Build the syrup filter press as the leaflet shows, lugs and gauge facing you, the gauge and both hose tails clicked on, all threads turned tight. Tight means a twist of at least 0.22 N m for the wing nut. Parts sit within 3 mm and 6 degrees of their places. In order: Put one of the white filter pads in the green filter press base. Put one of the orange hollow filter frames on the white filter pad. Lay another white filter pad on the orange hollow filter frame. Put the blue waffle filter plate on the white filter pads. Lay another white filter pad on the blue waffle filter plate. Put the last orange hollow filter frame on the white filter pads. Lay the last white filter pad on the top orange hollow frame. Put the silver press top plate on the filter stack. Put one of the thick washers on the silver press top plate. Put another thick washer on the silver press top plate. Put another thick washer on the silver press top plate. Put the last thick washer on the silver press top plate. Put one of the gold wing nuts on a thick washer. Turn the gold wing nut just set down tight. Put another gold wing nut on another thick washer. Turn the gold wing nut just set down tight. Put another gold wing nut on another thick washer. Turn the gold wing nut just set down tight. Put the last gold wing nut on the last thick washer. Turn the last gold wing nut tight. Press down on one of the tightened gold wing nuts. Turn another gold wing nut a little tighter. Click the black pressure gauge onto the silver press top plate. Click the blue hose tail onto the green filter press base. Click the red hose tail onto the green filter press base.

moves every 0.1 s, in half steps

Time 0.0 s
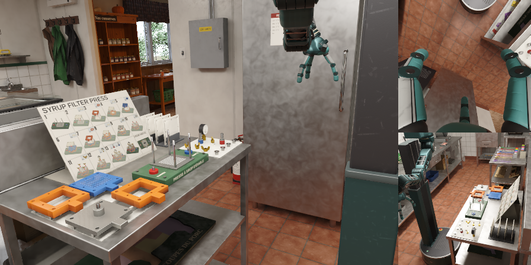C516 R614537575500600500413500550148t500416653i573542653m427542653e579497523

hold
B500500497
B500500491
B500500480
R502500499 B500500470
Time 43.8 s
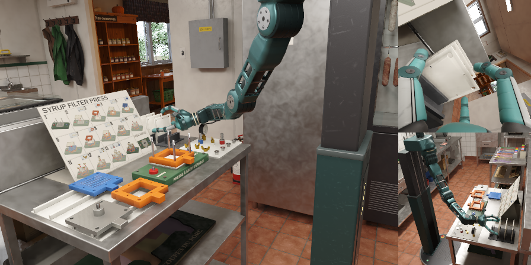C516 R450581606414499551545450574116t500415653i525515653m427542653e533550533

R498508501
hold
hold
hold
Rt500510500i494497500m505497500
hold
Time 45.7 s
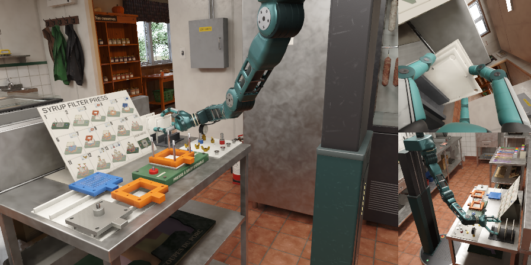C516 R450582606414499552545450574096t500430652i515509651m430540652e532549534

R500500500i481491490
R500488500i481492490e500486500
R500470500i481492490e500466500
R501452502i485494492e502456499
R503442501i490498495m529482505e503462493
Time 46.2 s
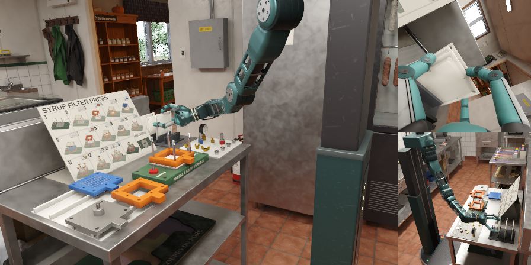C516 R450575607414499552545450574092t500431652i510506649m430541652e532544533

R502450499t499524501i490498495m529482505e502462496
R499458498t499524501i490498495m528482505e500460500
R497460499t499524501i489499495m528482505e500458500
R498462501t499524501i489499495m528481505e498458501
R500470500t499524500i489499495m527481504e498454504
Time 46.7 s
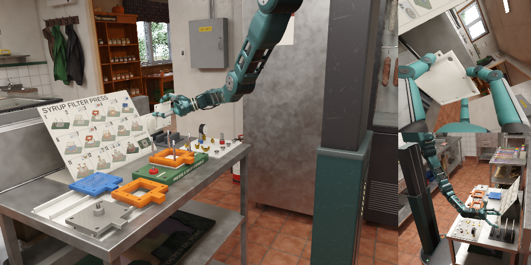C516 R450563607414499552545450574092t500431652i510506650m430541652e532534533

Rt499523500i490500495m527481504e497466507
Rt499523501i490500496m527481505
Rt499523501i490501496m527480505
Rt499523500i490501496m526480504
Rt499523500i491501496m526480504
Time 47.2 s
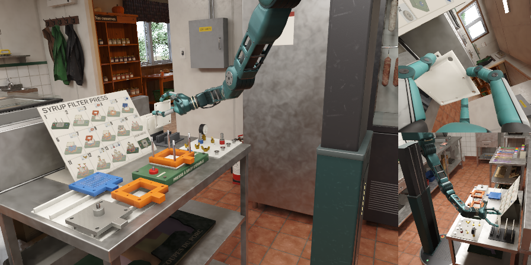C516 R450563606414499552545450574092t500431652i511506650m429541652e532529534

Rt499523501i491502497m526480505
R504498488508494497500t498523501i491502497m526480505
R507500475520486491500t498523501i491502497m526480505
R514502456536476482500t498522501i491503497m526480505
R518502441549466476500t498522500i491503497m525480504
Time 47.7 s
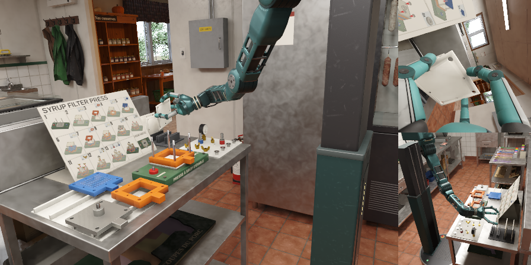C516 R452563599408499540530433568092t500431652i511506650m429541652e534532531

R521504429556458471500t498522500i491503497m525479504
R524502425559456469500t498522501i492504498m525479505
R522502424560454468500t499522501i492504498m525479505
R522500424561454465500t499522501i492504498m524479505
R520496423560454463500t499522501i491504498m524479505
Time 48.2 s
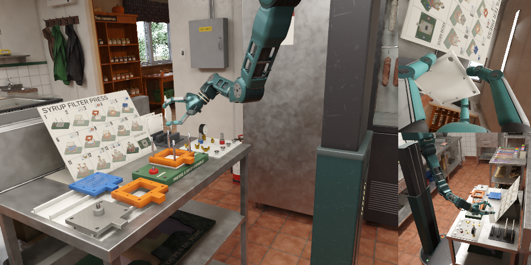C516 R458564579401517503485404525092t500431651i511506650m429541652e538539522

R519496421558452465500t499522500i491504497m524479504
R519496419557450463500t499522501i491504497m524478504
R521496418554452462500t499523501i491504497m524478504
R520496416553452461500t499523501i491504498m523478505
R520496416553450461500t499523501i491504498m523478505
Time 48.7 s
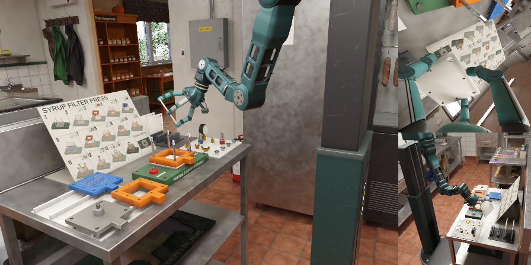C516 R464564556418554480455419463092t500431651i511506650m429541652e537543511

R520496416555450460500t499523501i491504498m523478505
R520496416555450460500t499522501i491504497m523477505
R518496414552450459500t499522501i491504497m523477505
R522500412549450459500t499522501i491504497m523477505
R525506410546448458500t499523500i491505497m523477504
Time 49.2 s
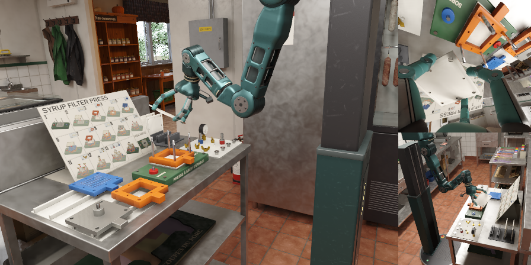C516 R470565534455588486461466414092t500431652i511506650m429541651e534546498

R528516407542446456500t499523500i491505497m523477504
R529526409537448455500t499523500i491505497m522477504
R528532415530450455500t499522501i491505498m522476505
R523530435519462465500t499522501i491505498m522476505
R516522457511474478500t499522501i491505498m522476505
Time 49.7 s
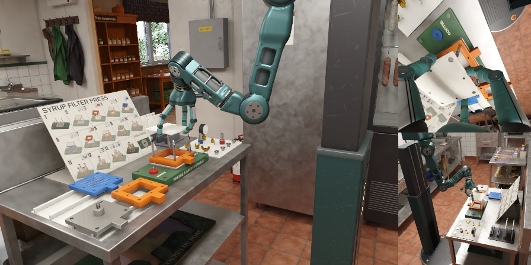C516 R479572513493600501495501400093t500432652i511507650m429541651e537548486

R508512480505488489500t499522501i491505498m522476505
Rt499522500i491505497m522476504
Rt499522500i491505497m522476504
Rt499522500i491505497m522476504
R500500500500500500500t499522501i491505498m522476505
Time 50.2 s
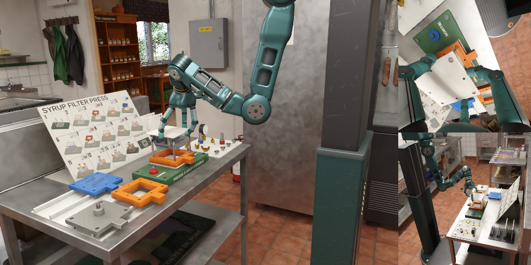C516 R479573512496600502499502400092t500432651i511506650m429541651e538548485

R500502500500498500500t499522501i491505498m522476505
R501504502499498498500t499522501i491505498m522475505
R501506502499498496500t499522501i491505498m522475505
R499506503t499522501i491505498m522475505
Rt499522501i491505498m522475505
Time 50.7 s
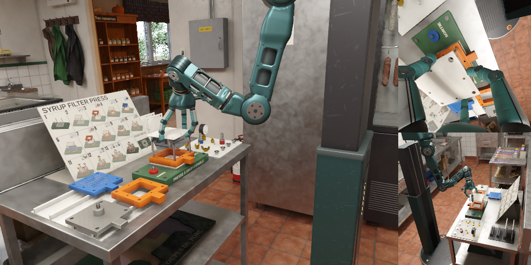C516 R479574512498600502500502400093t500432652i511507650m429541651e538548485

Rt499522500i491505497m522475505
Rt499522500i491505497m522475505
Rt499522500i491505497m522475505
Rt499522501i491505498m522475505
R502502499t499522501i491505498m522475505
R502504499t499522501i491505498m522475505
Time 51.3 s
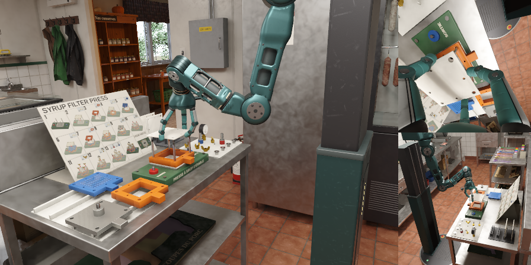C516 R479574512498600502500502400093t500432652i511507650m429541651e538548485

R502510499t499522501i491505498m522475505
R500516500502498499500t499522500i491505497m522475505
R500524500t499522500i491505497m522475505
R500530500500500500500t499522500i491505497m522475505
R500538500t499522501i491505498m522475505
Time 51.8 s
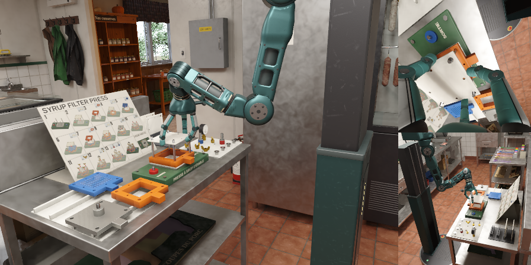C516 R480579512498600502501502400092t500432652i511506650m429541651e541549485

R501544502t499522501i491505498m522475505
R501544502t499522501i491505498m522475505
R500540500t499522501i491505498m522475505
R502532499t499522501i491505498m522475505
R502524499t499522500i491505497m522475505
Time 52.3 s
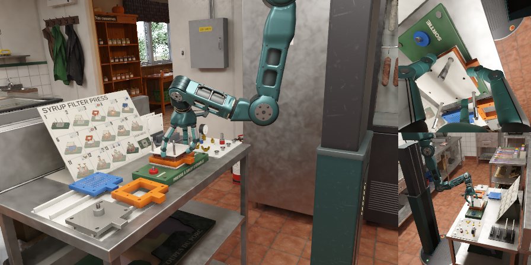C516 R480590512498600502501502400093t500432652i511507650m429541651e544549484

R500514500t499522500i491505497m523475505
R500508500t499522500i491505497m523475505
Rt499522501i491505498m523475505
Rt499522500i491505498m523475505
Rt499522500i491505498m523475505
Rt499522501i491505498m523475505
Rt500494499i505503499m499499500
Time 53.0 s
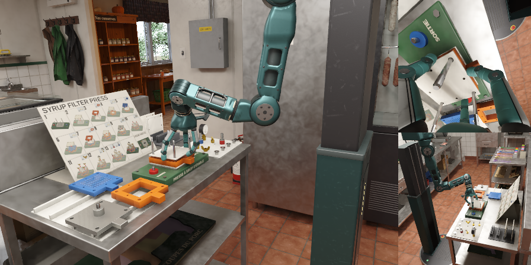C516 R480592512498600502501502400092t500432652i511507650m429541651e545549484

Rt500498501m494504498
Rt500500502m492504497
Ri505503499m492505496
Rt500499501i506503500m497502499
Rt500496500i508505502m501499501
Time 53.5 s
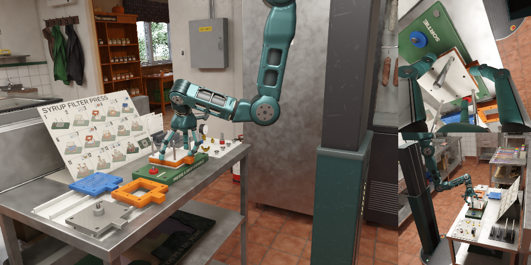C516 R480592512498600502501502400105t500431654i518510648m420546648e545549484

Ri510506504m503498503
Rt500496500i508505503
Rt500496500m502499502
Rt500496500i508505503
Rt500496500i509505503
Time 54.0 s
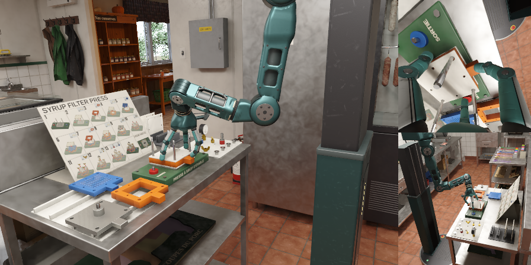C516 R480592512498600502501502400114t500424653i526515651m423544651e545549484

Rt500496499i509505502
Rt500496499i509505502
Rt500499500i517510502m506496502
R500490500t500508500i538522498m514492502
R500472500t500503500i535520497m508495501
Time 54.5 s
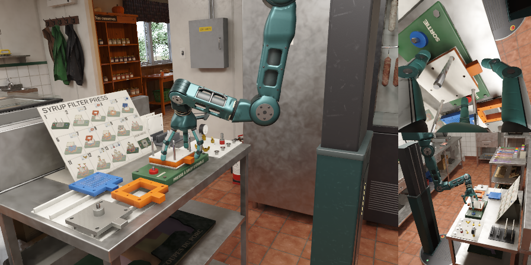C516 R480591512498600502501502400126t500421653i546527655m429541652e545549484

R497442499t500495499i527515497m498501500
R497418499499502503500t500491499i512507499
R479410498498508511500m494503500
R454418497496518522500t500498500
R422436496490530538500
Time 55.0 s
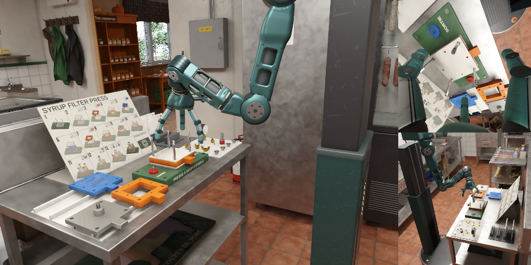C516 R475572512490599501494501400148t500416652i573542652m427542652e536548485

R395454495485542552500
R382466494481548557500
R381472493478552559500
R387480491472556558500
R397490489467558554500
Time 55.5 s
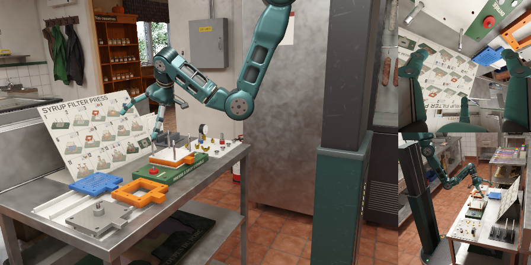C516 R444562510443582500459471414148t500416652i573542652m427542653e525545487

R408502486462558551500
R418516484459560546500
R434528482456562538500
R446536482452564533500
R455538480450564530500
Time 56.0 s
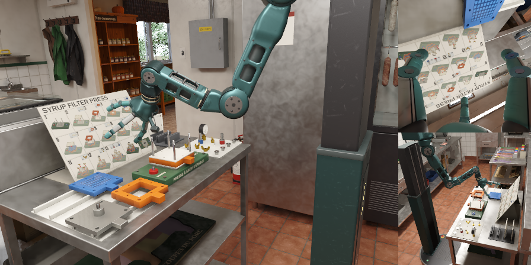C516 R423566506419557514442427463148t500416652i573542652m427542653e521543486

R462538480451564527500
R470536482452566521500
R475532481450568520500
R476526480451568517500
R480524478450566515500
